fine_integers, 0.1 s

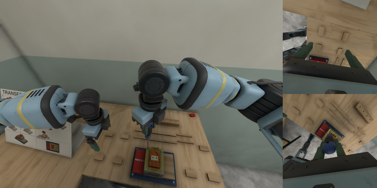R 396 -28 237, 0 -1 -100, 69 -73 0, 31. L 426 175 131, 0 0 -100, 99 -15 0, 106. Head 0 38. Camera 181 0 565, 79 0 -62, 0 -100 0
39602,-2813,23674,29134,11579,-74,3104,42559,17457,13132,-23855,-20425,-99,10629,-1,6648

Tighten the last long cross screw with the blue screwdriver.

39607,-2818,23474,31119,3917,-97,1,42550,17460,13147,-23852,-20426,-102,10629,-6,6655
